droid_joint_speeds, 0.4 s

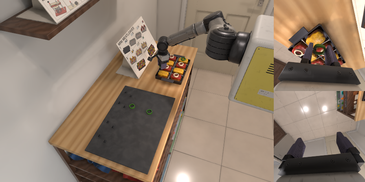R joints 104 8 -89 65 -79 98 -121, 598 5 520, 0 0 -100, 0 100 0, 94. L joints 77 9 124 88 103 59 34, 351 593 102, -1 0 -100, 67 74 -1, 36. Torso joints 631. Base. Camera -692 188 992, 60 36 -72, 47 -88 -5

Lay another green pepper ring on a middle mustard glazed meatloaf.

[0.00, 0.00, 0.00, 0.00, 0.00, 0.00, 0.00, 0.00, -0.05, -0.03, -0.11, -0.67, -0.32, -0.01, 0.86, 0.67, 0.000, 0.000, 0.000, 0.000]
